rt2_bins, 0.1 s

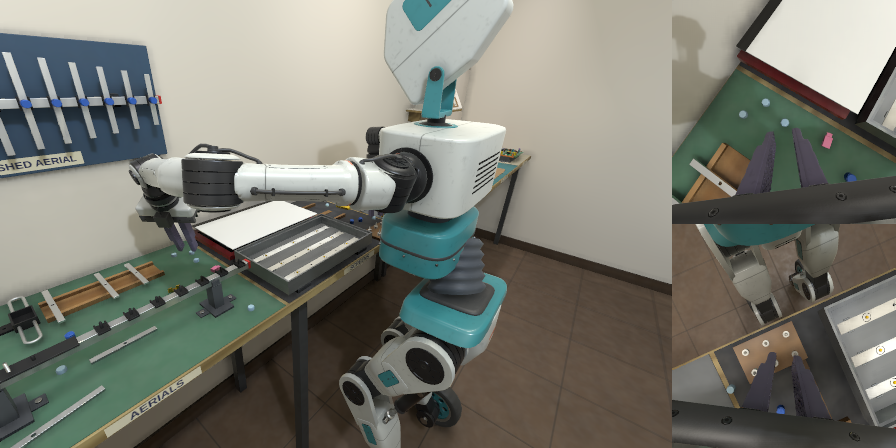R 289 -132 880, -14 10 -99, 55 84 0, 24. L 558 416 871, 24 -29 -93, -77 -64 0, 26. Base. Camera -232 754 1306, 56 -71 -42, -78 -63 3

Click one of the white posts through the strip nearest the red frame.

0 121 114 125 129 130 140 208 128 128 128 128 128 128 204 128 128 128
